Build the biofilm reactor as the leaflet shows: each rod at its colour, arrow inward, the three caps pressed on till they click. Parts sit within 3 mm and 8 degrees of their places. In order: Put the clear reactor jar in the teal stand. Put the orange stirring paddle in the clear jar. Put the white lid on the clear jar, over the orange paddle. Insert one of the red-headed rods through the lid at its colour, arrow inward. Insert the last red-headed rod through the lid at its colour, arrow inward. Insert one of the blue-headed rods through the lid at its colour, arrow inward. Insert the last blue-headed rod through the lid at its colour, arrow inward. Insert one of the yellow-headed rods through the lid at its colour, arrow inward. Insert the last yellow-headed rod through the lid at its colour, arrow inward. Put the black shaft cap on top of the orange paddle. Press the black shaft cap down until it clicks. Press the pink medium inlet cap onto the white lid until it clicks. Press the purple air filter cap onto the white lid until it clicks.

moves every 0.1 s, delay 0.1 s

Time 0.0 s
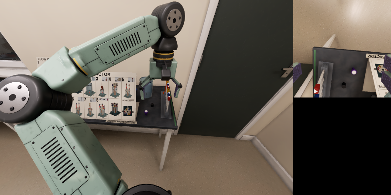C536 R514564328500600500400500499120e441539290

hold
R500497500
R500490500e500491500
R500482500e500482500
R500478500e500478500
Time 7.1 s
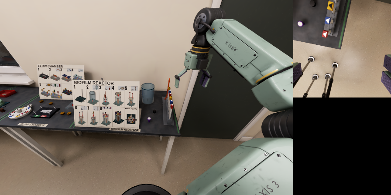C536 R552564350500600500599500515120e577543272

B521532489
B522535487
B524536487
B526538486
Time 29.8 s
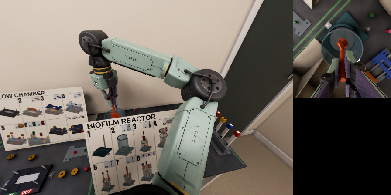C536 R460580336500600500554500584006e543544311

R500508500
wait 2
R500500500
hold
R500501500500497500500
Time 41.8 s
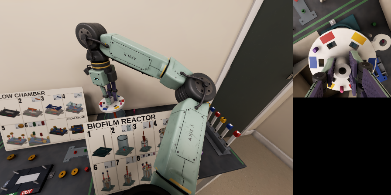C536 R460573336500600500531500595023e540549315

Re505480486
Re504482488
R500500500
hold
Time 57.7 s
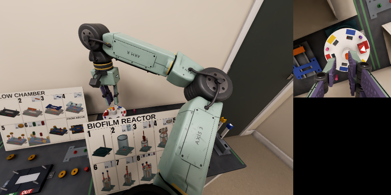C536 R466573334500600501403500524022e544543309

R563498502500538500500e543495457
R565500502500539500500e540496454
R564500503500538500500e534498455
R565501503499538500500e529499456
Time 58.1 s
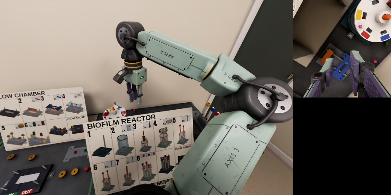C536 R493573336500600501431499572026e563541291

R564503503499538500500
R563504503500538499500
R565506503500539499500e520513470
R564507503500538499500e518516474
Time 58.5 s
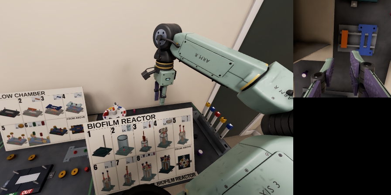C536 R520574337500600501481499598026e574542273

R563510503500538500500
R563511503500539500500e512509475
R563512503500538499500e509508479
R563514504500538499500
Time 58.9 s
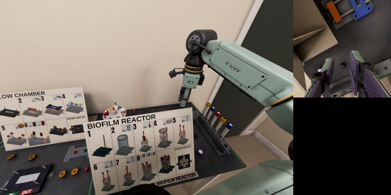C536 R548578339499600500538500592026e581548261

R562514504500538499500
R561514503500537499500
R560514503500536499500
R558513504500535499500
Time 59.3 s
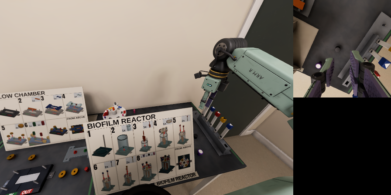C536 R574584340499600500581501558026e583549254

R549511504500530499500
R537509503500523499500
R525506502500515499500
R514503502501509499500
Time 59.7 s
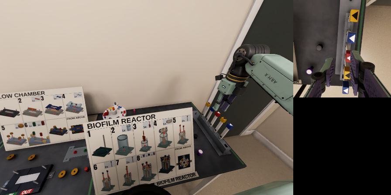C536 R594588341499600500598501520026e584551254

R506501502
hold
hold
hold
R500505500
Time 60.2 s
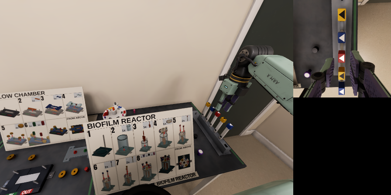C536 R596589341500600500599500515026e584551254

R500510500
R500516500
R499518500
R499515500500501500500
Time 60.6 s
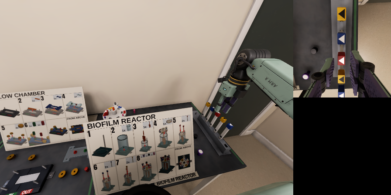C536 R597593341500600500599500515026e585553254

R500510500
R500505500
hold
hold
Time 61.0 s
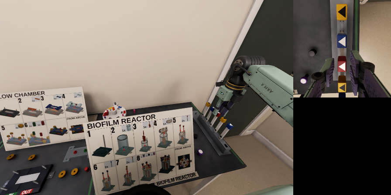C536 R596598341500600500599500514026e586555253

R500500500500500500474
hold
R501501500
hold
hold
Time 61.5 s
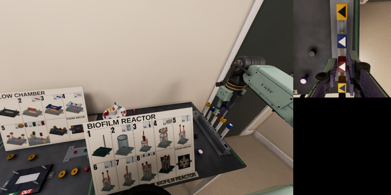C536 R596598341500600500599500514014e586555253

hold
hold
hold
R500494500
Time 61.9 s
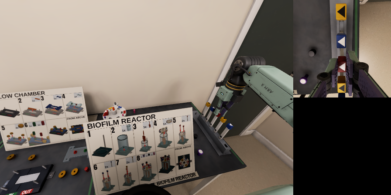C536 R597598341500600500599500514013e586555253

R500486500
R499475500
R499469500
R497472501e496492507
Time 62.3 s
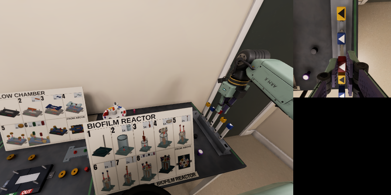C536 R596590341500600500599500514013e585552254

R492480500
R479484499e498496501
R465483499499499500500e499499503
R452482500e498498505
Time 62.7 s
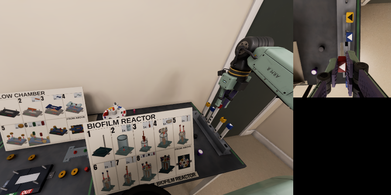C536 R590581341500600500599500514013e583549255

R443483500e498498507
R438484499e497498510
R436485499e495496514
R437486500500499501500e493493516
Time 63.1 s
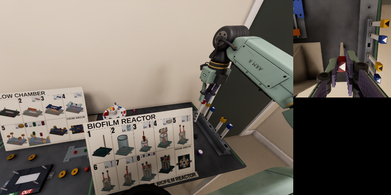C536 R566574340501600500599499515013e582548258

R438486499e492494520
R438486499
R437486500
R436485500e482486527
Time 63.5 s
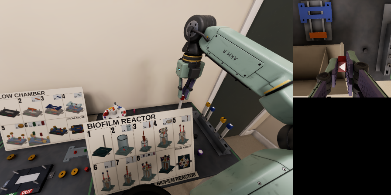C536 R539568340501600500599499516013e578545266

R436485499e481492533
R436486499500499501500e478490533
R436486499
R437485499
